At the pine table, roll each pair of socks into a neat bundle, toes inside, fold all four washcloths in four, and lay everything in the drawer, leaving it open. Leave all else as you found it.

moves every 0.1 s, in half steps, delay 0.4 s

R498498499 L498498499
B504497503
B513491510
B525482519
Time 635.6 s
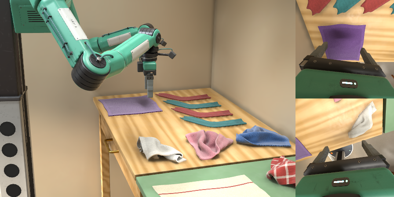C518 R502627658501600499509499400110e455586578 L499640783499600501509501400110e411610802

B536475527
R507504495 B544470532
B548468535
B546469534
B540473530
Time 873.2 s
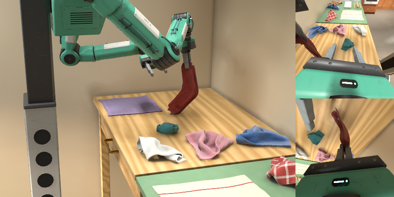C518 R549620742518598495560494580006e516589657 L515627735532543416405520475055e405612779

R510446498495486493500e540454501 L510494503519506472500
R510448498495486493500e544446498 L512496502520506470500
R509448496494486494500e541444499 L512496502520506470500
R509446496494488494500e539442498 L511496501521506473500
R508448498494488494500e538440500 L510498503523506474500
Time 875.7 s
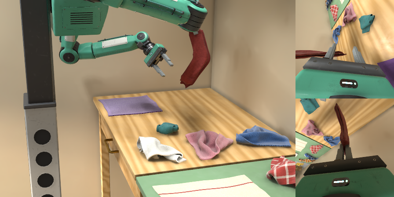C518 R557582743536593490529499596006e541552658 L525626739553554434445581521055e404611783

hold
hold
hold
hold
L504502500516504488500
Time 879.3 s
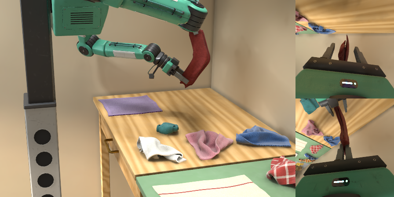C518 R557582743536593490529499596006e541552658 L550638742580557482522500598064e425604797

hold
L499496497500500500492
L499496497
L499496497500500500492
hold
L499498497500500500492
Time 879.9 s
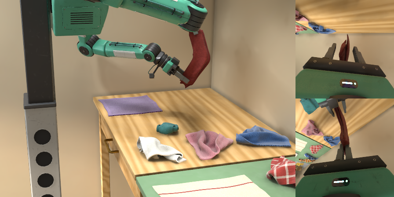C518 R557582743536593490529499596006e541552658 L550637741580558482522500598049e426604797

hold
L497498496501500498492
hold
L498498499500500500496
L498498499
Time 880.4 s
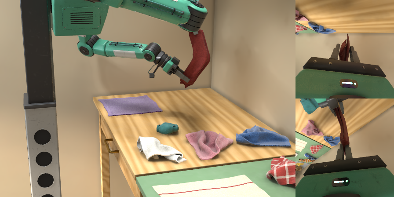C518 R557582743536593490529499596006e541552658 L550637741580558482522500598032e426604797

hold
L499500497500500500492
L499498497
hold
L497498496500500500495
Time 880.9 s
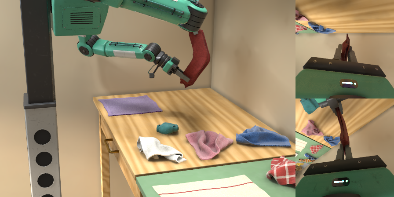C518 R557582743536593490529499596006e541552658 L550637741580557482522500598020e426604797

hold
L499498497500500500497
hold
hold
hold
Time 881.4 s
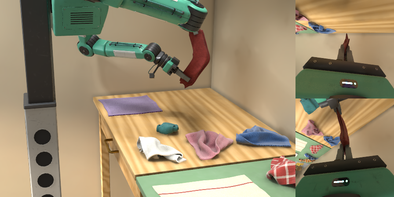C518 R557582743536593490529499596006e541552658 L550637741580557482522500598005e426604797

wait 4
R496500495499498502500e504492497 L498498499491494495500
R494500494501498503500e507486495 L498498499480488491500
R494500494501498503500e508484493 L496500498473486490500
R494500494501498503500e507484495 L496498498473486490500
R494502494501498503500e506488494 L499498497471486491500
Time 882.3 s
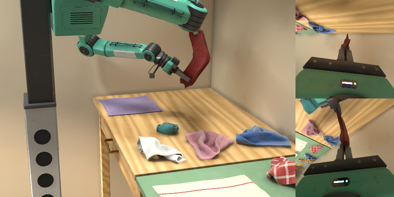C518 R557582743536593490528500596006e541552658 L551637741581556482520503598004e425605797

R494504494501498503500e506488492 L498498499471486491500
R495502493500498504500e506488492 L498500499472486492500
R495500493500498504500e506486492 L498500499472488492500
R494502494501496503500e506486494 L499498497471488491500
R493502496501496503500e506486494 L499498497469488490500
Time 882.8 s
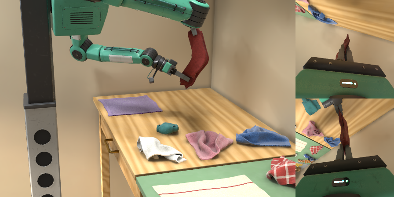C518 R555583742534594491527500596006e543548656 L550637741588544480509527596004e416610787

R494500494503498504500e506486492 L498498499471490491500
R494502494503498504500e506486492 L498498499471492491500
R494502494501498503500e506486494 L498500499470492493500
R494502494500498504500e505486496 L499498497468492492500
R494502494e505486496 L499498497469494490500
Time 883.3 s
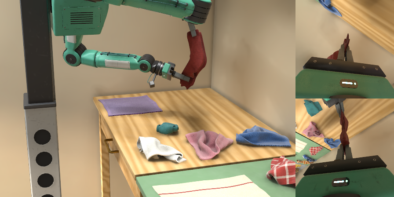C518 R554584742531595492525500597006e544545654 L550638741592532479503549587004e410613779

R494500494501498503500e505486496 L497498496469494490500
R494500494501496503500e503494495 L499498497470496493500
R494502494501498503500e501502494 L499498497470496493500
R496504495501500503500e500504496 L498500499469496499500
R497502496501500503500 L496500498468496505500
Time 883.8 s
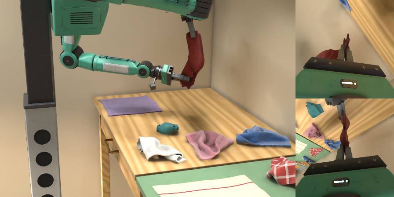C518 R553585741528596493523500597006e546540652 L550638741596517478503574567004e407615772

R498500495501498503500 L499498497467498507500
R496500495 L499498497467498507500
R497502496501500503500 L499498497468496508500
R497502496 L497498496468496508500
R498500495501500503500 L497498496468496508500
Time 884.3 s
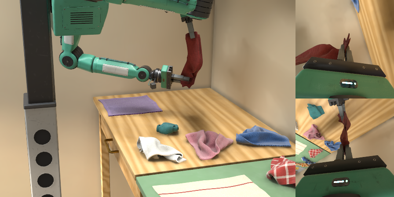C518 R553586740526596494522500598006e546541651 L550638741597511478501589546004e407615772

R497500496 L498498499468496508500
R497502496501500503500 L498498499467498507500
R497502496 L499498497467498507500
R497502496501500503500 L499498497468496508500
R497502496 L499498497468496508500
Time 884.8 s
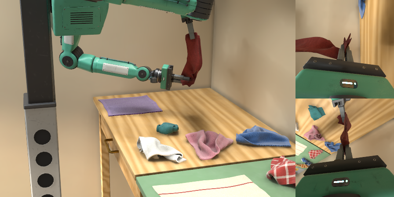C518 R552587740523597495522500598006e546542650 L550638741597511478492599514004e407615772

R497502496501500503500 L497498496467496507500
R497502496 L498498499467496507500
R496502498501498503500 L498498499468498508500
R496504498 L498498499469498506500
R497504496501500503500 L499498497467496507500
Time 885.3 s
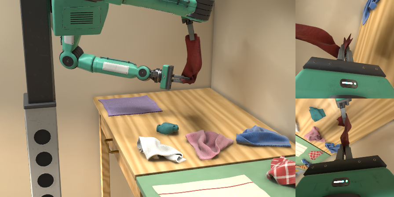C518 R552588740521598495522500597006e546543650 L550638741597511478485597483004e407615772

R496504495 L499498497467496507500
R496502495501500503500 L497498496468496508500
R497504496 L498498499468496508500
R497504496501500503500 L498498499467498507500
R497504496501500503500 L499498497467498507500
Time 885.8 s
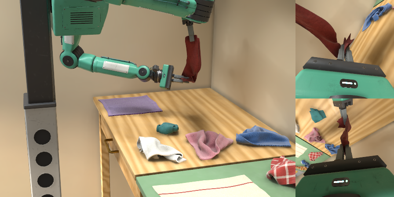C518 R552589740519598495522500598006e546544649 L550638741597510478481588456004e407615773

R499504497501500503500 L499498497468496508500
R497504496 L497498496468496508500
R496504495501500503500 L496498498468498508500
R497502496 L498498499469498506500
R499500497 L498498499480498503500
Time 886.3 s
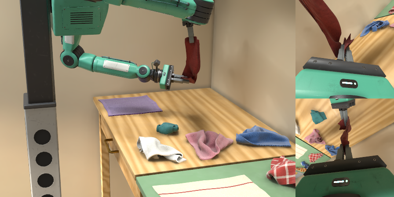C518 R552591739516599496522500598006e546545649 L550638741597510478477567430004e407615773

hold
L499498497
hold
hold
hold
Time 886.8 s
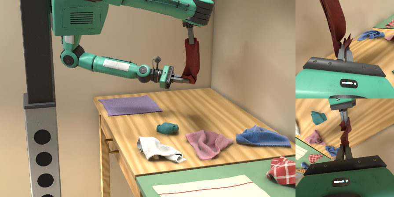C518 R552592739515599496522500598006e546546648 L550638741597510478476550417004e408614775

R498500499502500501500 L498498499486498506500
R499502502 L499498497470496509500
R498502499501498503500 L497498496466496509500
R498500499501498503500 L499498497467496507500
R498500499501500503500 L498498499467496507500
R497502501501500503500 L498498499467496507500
